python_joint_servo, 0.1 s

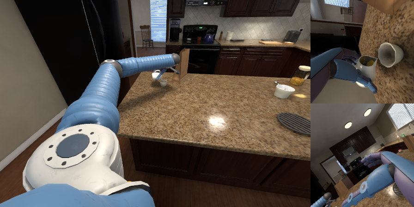R joints 54 32 -32 121 -127 41 -87, 670 13 429, 4 100 -6, 97 -2 24, 116, tips 15 -27 139, 23 111 142, 6 111 142, -11 112 137. L joints 87 69 -91 68 38 -93 46, 663 923 93, -53 34 -78, -51 -86 -3, 72, tips 15 2 143, 22 -82 142, 5 -86 143, -11 -82 138. Torso joints 400. Head 54 34. Camera 56 76 549, 47 67 -58, 81 -58 -2
right.servo_j([0.941, 0.557, -0.553, 2.110, -2.216, 0.708, -1.526])
right.gripper.move(0.116)
right.move_thumb(0.015, -0.027, 0.139)
right.move_index(0.023, 0.111, 0.142)
right.move_middle(0.006, 0.111, 0.142)
right.move_ring(-0.011, 0.112, 0.137)
left.servo_j([1.525, 1.211, -1.589, 1.193, 0.658, -1.620, 0.808])
left.gripper.move(0.072)
left.move_thumb(0.015, 0.002, 0.143)
left.move_index(0.022, -0.082, 0.142)
left.move_middle(0.005, -0.086, 0.143)
left.move_ring(-0.011, -0.082, 0.138)
torso.move(0.400)
head.move(0.951, 0.601)

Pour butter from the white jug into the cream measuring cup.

right.move_ring(-0.011, 0.111, 0.137)
left.servo_j([1.529, 1.179, -1.610, 1.164, 0.619, -1.660, 0.765])
left.gripper.move(0.056)
left.move_thumb(0.015, -0.029, 0.146)
left.move_index(0.021, -0.059, 0.138)
left.move_middle(0.006, -0.072, 0.140)
left.move_ring(-0.010, -0.074, 0.137)
head.move(0.948, 0.601)
